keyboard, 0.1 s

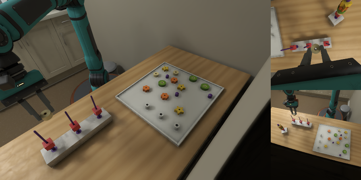R -303 336 264, 26 94 -22, -65 0 -76, 30. Camera 540, -4 70 72, 100 6 0

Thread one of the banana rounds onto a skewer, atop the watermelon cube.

> a6 s7 x2
